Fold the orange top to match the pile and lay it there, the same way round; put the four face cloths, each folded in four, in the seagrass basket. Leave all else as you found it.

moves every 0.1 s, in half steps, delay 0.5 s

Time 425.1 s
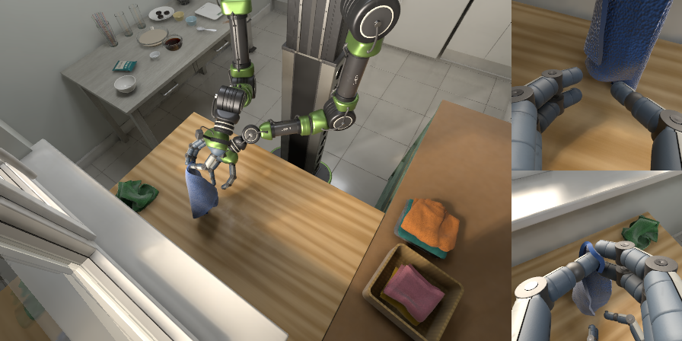C558 R438672365424556467453487587000t500494642i512507645m488507644e475687470 L448727377470546416406500534028t500523645i512478647m488478647e566689428

hold
hold
hold
hold
hold
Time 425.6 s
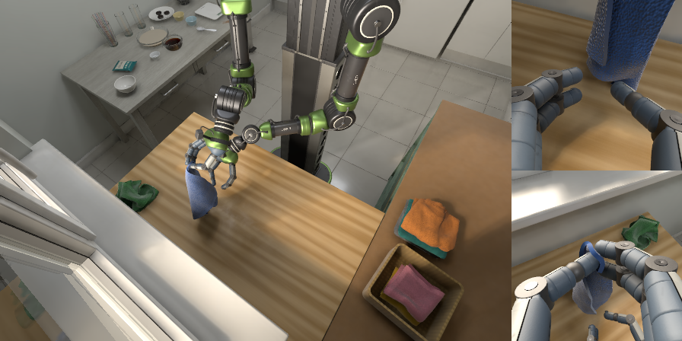C558 R438672365424556467453487587000t500494642i512507645m488507644e475687470 L448727377470546416406500534028t500523645i512478647m488478647e566689428

hold
hold
hold
hold
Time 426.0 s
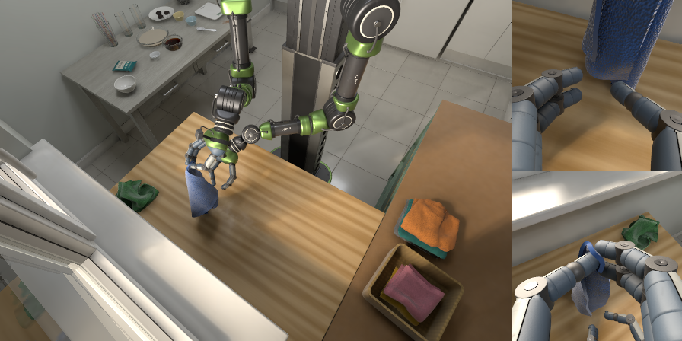C558 R438672365424556467453487587000t500494642i512507645m488507644e475687470 L448727377470546416406500534028t500523645i512478647m488478647e566689428

hold
hold
hold
hold
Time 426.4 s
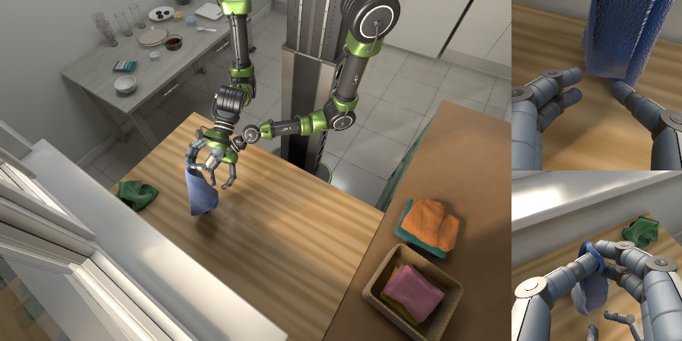C558 R438672365424556467453487587000t500494642i512507645m488507644e475687470 L448727377470546416406500534028t500523645i512478647m488478647e566689428

hold
hold
hold
hold
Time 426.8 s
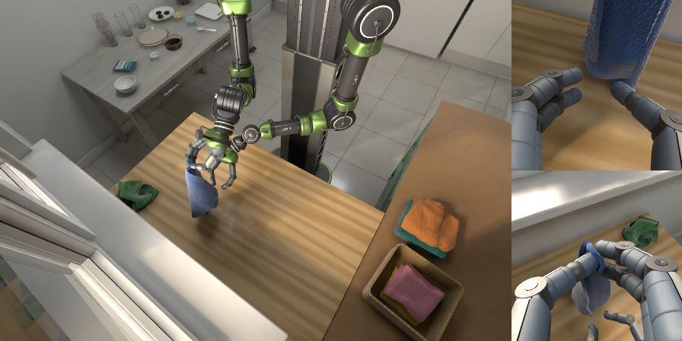C558 R438672365424556467453487587000t500494642i512507645m488507644e475687470 L448727377470546416406500534028t500523645i512478647m488478647e566689428

hold
hold
hold
hold
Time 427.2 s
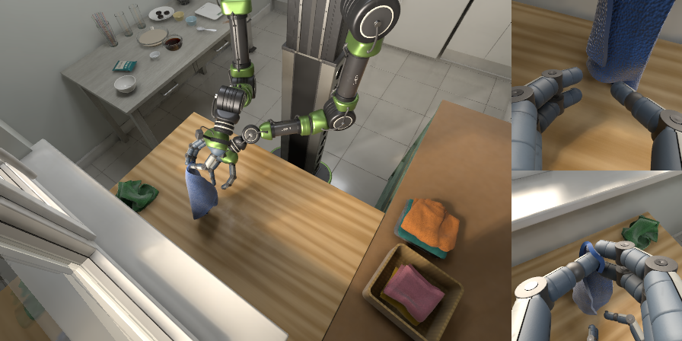C558 R438672365424556467453487587000t500494642i512507645m488507644e475687470 L448727377470546416406500534028t500523645i512478647m488478647e566689428

hold
hold
hold
hold
hold
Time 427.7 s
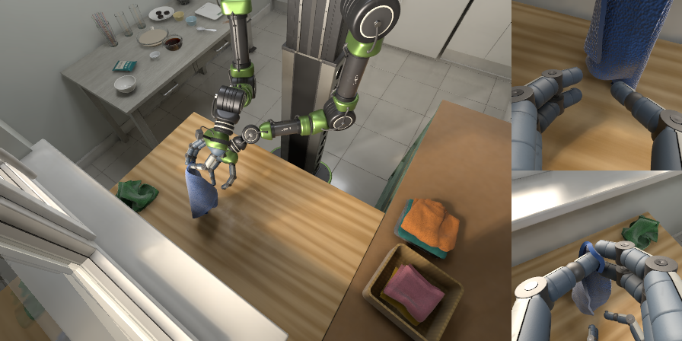C558 R438672365424556467453487587000t500494642i512507645m488507644e475687470 L448727377470546416406500534028t500523645i512478647m488478647e566689428

hold
hold
hold
hold
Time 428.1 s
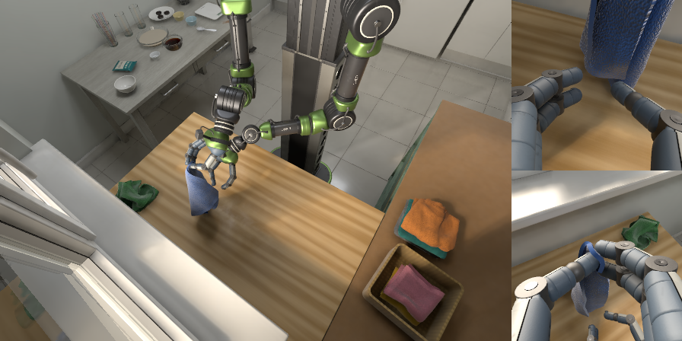C558 R438672365424556467453487587000t500494642i512507645m488507644e475687470 L448727377470546416406500534028t500523645i512478647m488478647e566689428

hold
hold
hold
hold
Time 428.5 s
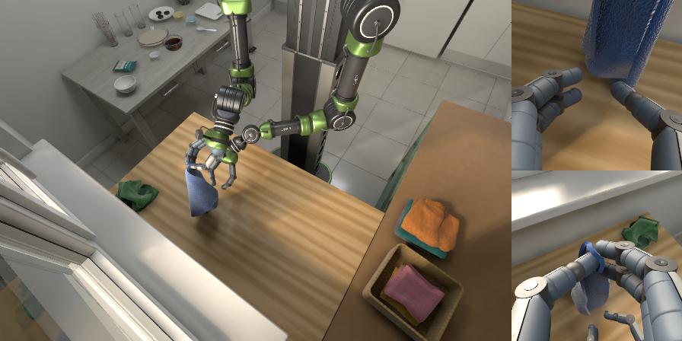C558 R438672365424556467453487587000t500494642i512507645m488507644e475687470 L448727377470546416406500534028t500523645i512478647m488478647e566689428

hold
hold
hold
hold
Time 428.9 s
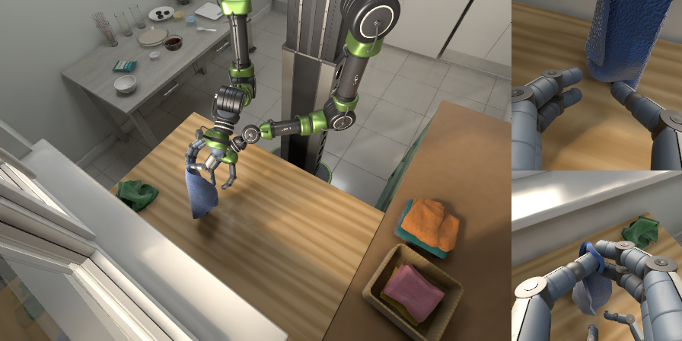C558 R438672365424556467453487587000t500494642i512507645m488507644e475687470 L448727377470546416406500534028t500523645i512478647m488478647e566689428

hold
hold
hold
hold
hold
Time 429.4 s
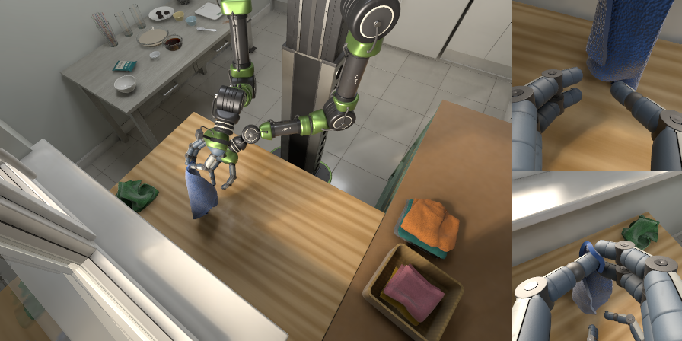C558 R438672365424556467453487587000t500494642i512507645m488507644e475687470 L448727377470546416406500534028t500523645i512478647m488478647e566689428

hold
hold
hold
hold
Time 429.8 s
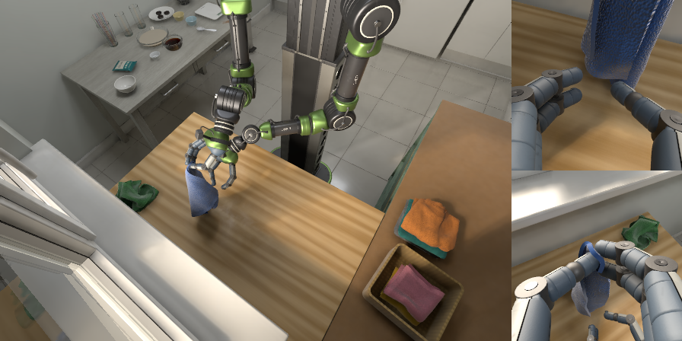C558 R438672365424556467453487587000t500494642i512507645m488507644e475687470 L448727377470546416406500534028t500523645i512478647m488478647e566689428

hold
hold
hold
hold
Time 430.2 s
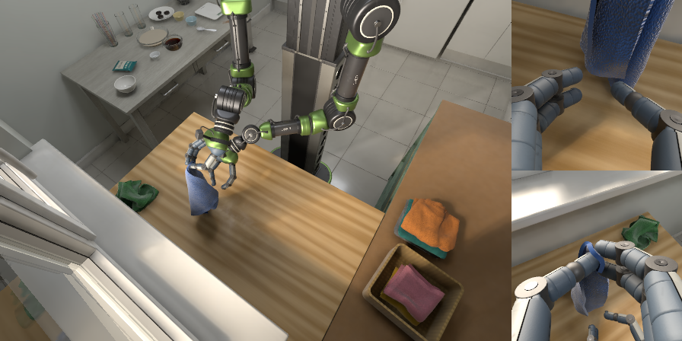C558 R438672365424556467453487587000t500494642i512507645m488507644e475687470 L448727377470546416406500534028t500523645i512478647m488478647e566689428

hold
hold
hold
hold
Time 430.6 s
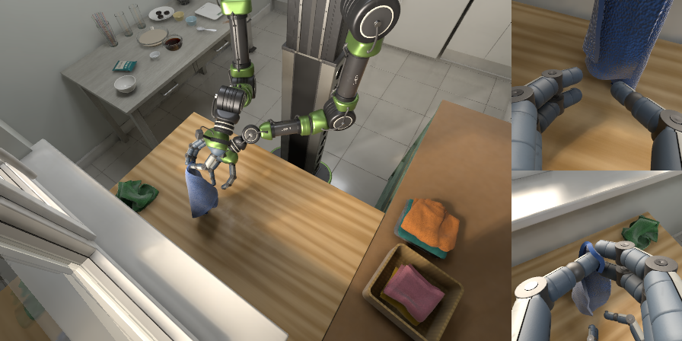C558 R438672365424556467453487587000t500494642i512507645m488507644e475687470 L448727377470546416406500534028t500523645i512478647m488478647e566689428

hold
hold
hold
hold
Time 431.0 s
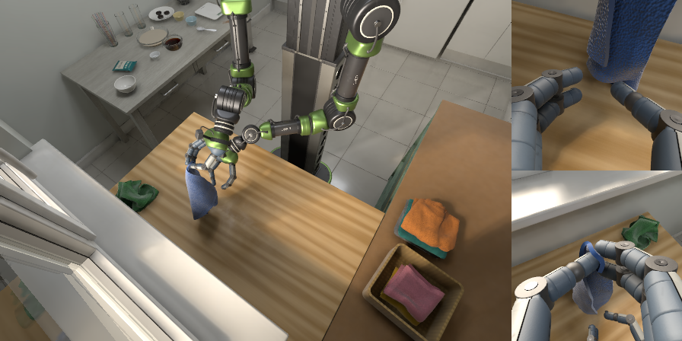C558 R438672365424556467453487587000t500494642i512507645m488507644e475687470 L448727377470546416406500534028t500523645i512478647m488478647e566689428

hold
hold
hold
hold
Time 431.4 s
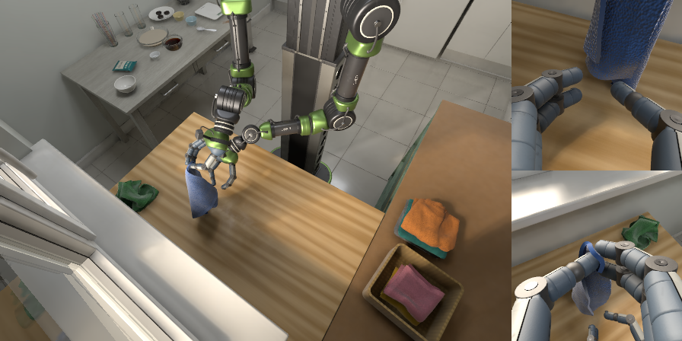C558 R438672365424556467453487587000t500494642i512507645m488507644e475687470 L448727377470546416406500534028t500523645i512478647m488478647e566689428

hold
hold
hold
hold
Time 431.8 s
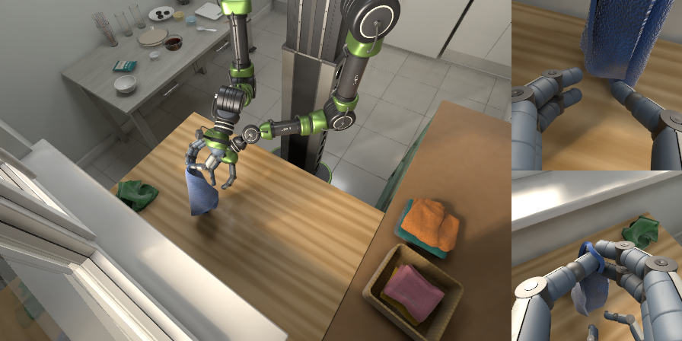C558 R438672365424556467453487587000t500494642i512507645m488507644e475687470 L448727377470546416406500534028t500523645i512478647m488478647e566689428

hold
hold
hold
hold
hold
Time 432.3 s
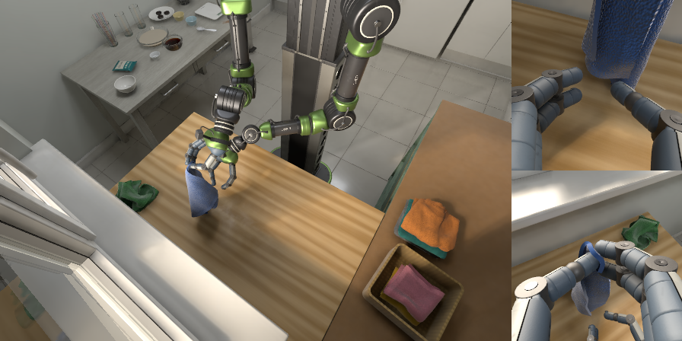C558 R438672365424556467453487587000t500494642i512507645m488507644e475687470 L448727377470546416406500534028t500523645i512478647m488478647e566689428

hold
hold
hold
hold
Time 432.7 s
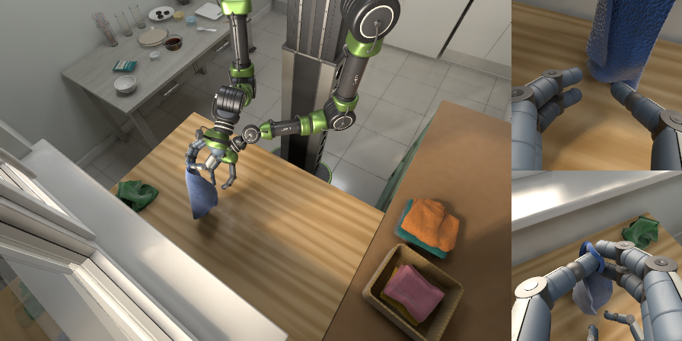C558 R438672365424556467453487587000t500494642i512507645m488507644e475687470 L448727377470546416406500534028t500523645i512478647m488478647e566689428

hold
hold
hold
hold
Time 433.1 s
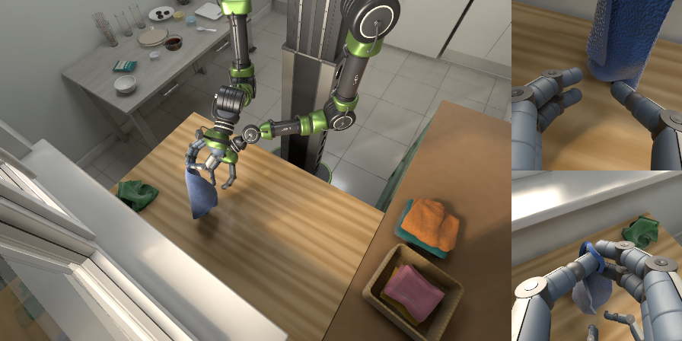C558 R438672365424556467453487587000t500494642i512507645m488507644e475687470 L448727377470546416406500534028t500523645i512478647m488478647e566689428

hold
hold
hold
hold
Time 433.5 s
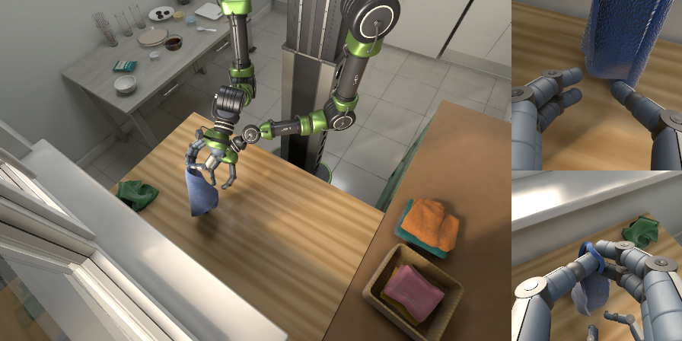C558 R438672365424556467453487587000t500494642i512507645m488507644e475687470 L448727377470546416406500534028t500523645i512478647m488478647e566689428

hold
hold
hold
hold
hold
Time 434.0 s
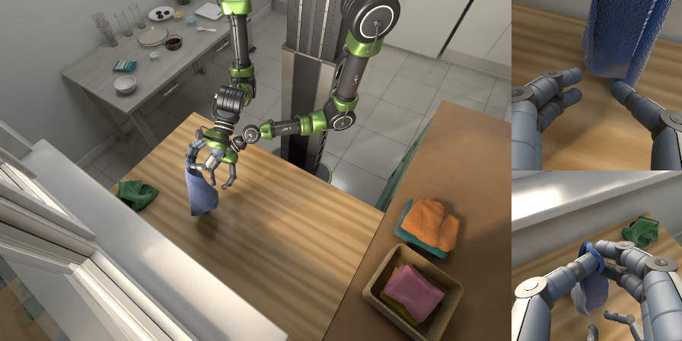C558 R438672365424556467453487587000t500494642i512507645m488507644e475687470 L448727377470546416406500534028t500523645i512478647m488478647e566689428

hold
hold
hold
hold
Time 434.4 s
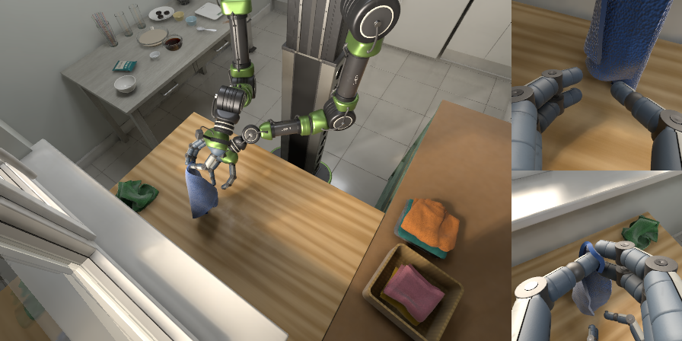C558 R438672365424556467453487587000t500494642i512507645m488507644e475687470 L448727377470546416406500534028t500523645i512478647m488478647e566689428

hold
hold
hold
hold
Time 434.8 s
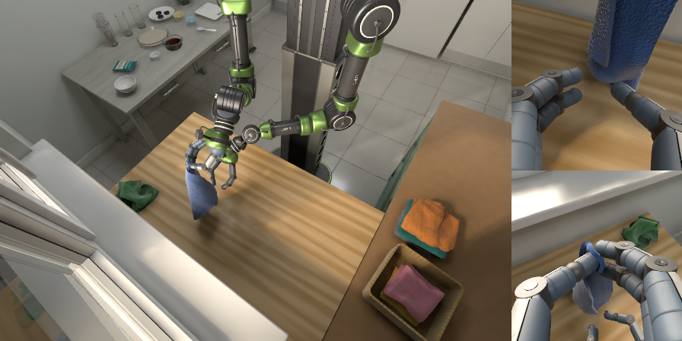C558 R438672365424556467453487587000t500494642i512507645m488507644e475687470 L448727377470546416406500534028t500523645i512478647m488478647e566689428

hold
hold
hold
hold
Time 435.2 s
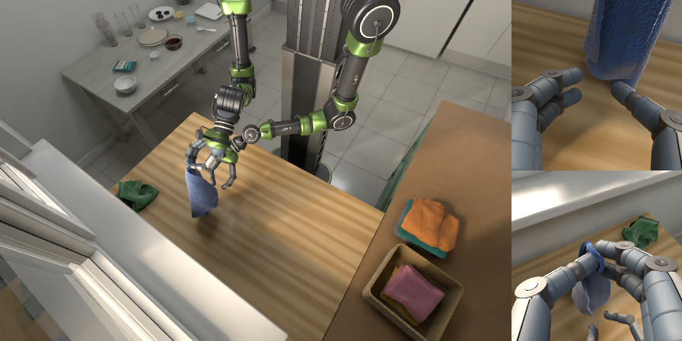C558 R438672365424556467453487587000t500494642i512507645m488507644e475687470 L448727377470546416406500534028t500523645i512478647m488478647e566689428

R501498503498500499500 L503498503500502500500
R501500503497500497500 L507498504
R501500503496502492500 L511500506500504500500
R499500504495502490500 L515500505499506502500
R499498504492502487500 L517500505499508502500
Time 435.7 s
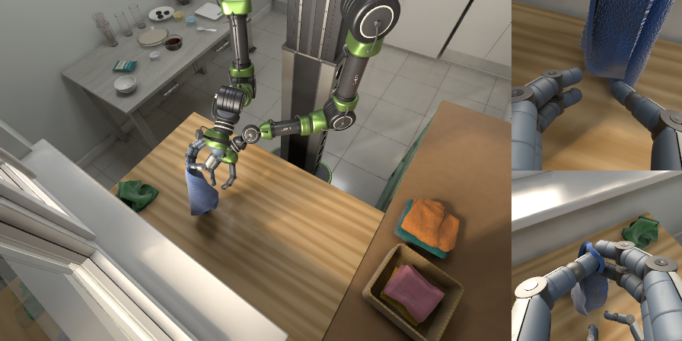C558 R438672365424556467453487587000t500494642i512507645m488507644e475687470 L448727377470546416406500534028t500523645i512478647m488478647e566689428

R499500504490502486500 L522500505500510500500
R499500504490502484500 L523502505500512500500
R499500504488504484500 L525500506498512499500
R500500506489504482500 L528502505498512499500
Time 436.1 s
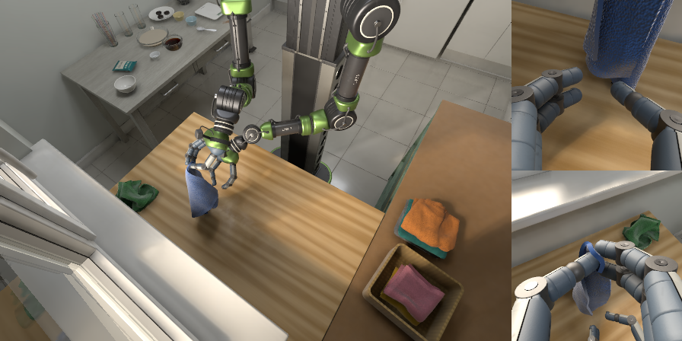C558 R438672365425557467453488587000t500494642i512507645m488507644e475687471 L449727378469546417406500535028t500523645i512478647m488478647e568689428

R500500506487504481500 L526500504500512500500
R498500506488502479500 L527500502500512500500
R498502506488502479500 L527498500500512500500
R498502506488502479500 L528498498500512500500
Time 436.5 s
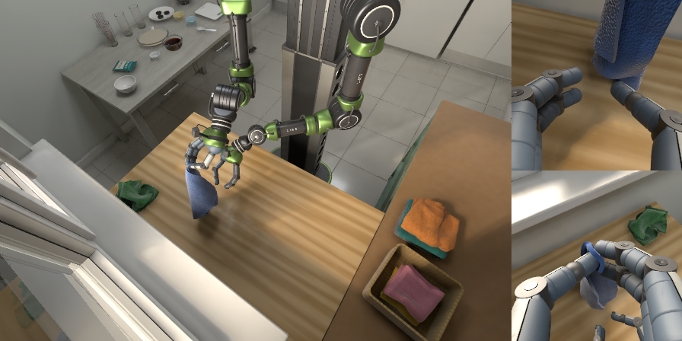C558 R437672365429561465453496588000t500494642i512507645m488507644e474687471 L452727378464546419408500540028t500523645i512478647m488478647e572689429

R498502506488504479500 L526498498500512500500
R498500506487504481500 L526498498500512500500
R498500506487504481500 L524498497499512502500
R498502506487504481500 L526500496500512500500
